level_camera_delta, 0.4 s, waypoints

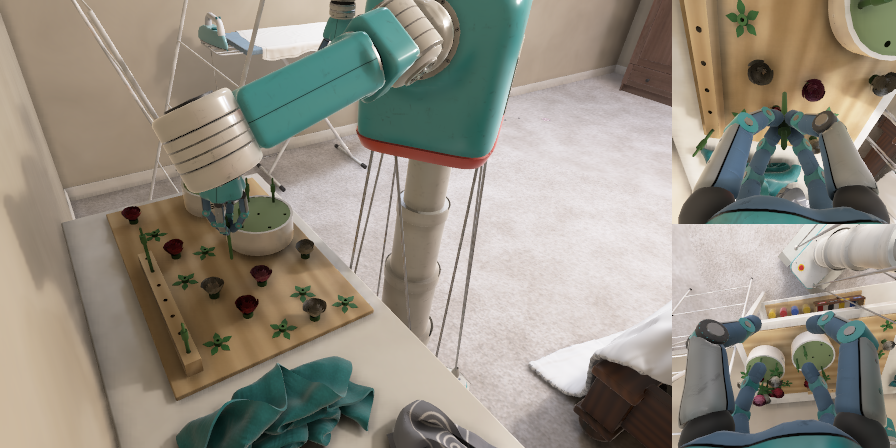R 22 350 1138, 0 100 1, -37 1 -93, 60, tips 0 -37 123, 36 0 123, 0 36 123, -36 0 123. L -195 537 739, 0 100 0, 5 0 100, 7, tips 0 10 123, 10 0 123, 0 -10 123, -10 0 123. Base. Camera 723, 2 58 82, 100 -4 0

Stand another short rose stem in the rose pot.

R500500500t500500499i500500500m500500500r500500500 L567496645500501500493t500491495i487500493m500513493r512500494 B500500500
